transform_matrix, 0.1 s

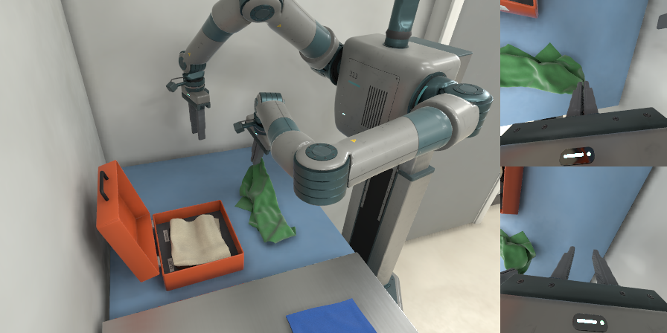R 512 -378 168, 0 0 -100, 5 -100 0, 44. L 391 -178 131, -8 -37 -93, 6 -93 36, 3. Base. Camera 883 617 749, -42 -71 -57, -87 50 2
right matrix: 0.999 0.049 -0.001 0.512 0.049 -0.999 -0.002 -0.378 -0.002 0.002 -1.000 0.168; gripper: 0.044
left matrix: 0.995 0.063 -0.077 0.391 0.031 -0.930 -0.366 -0.178 -0.095 0.362 -0.928 0.131; gripper: 0.003
base: 0.000 0.000 0.000

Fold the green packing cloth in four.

right matrix: 0.999 0.049 -0.001 0.513 0.049 -0.999 -0.001 -0.378 -0.001 0.001 -1.000 0.168
left matrix: 0.996 -0.062 -0.066 0.376 -0.080 -0.940 -0.331 -0.195 -0.041 0.335 -0.941 0.105; gripper: 0.000
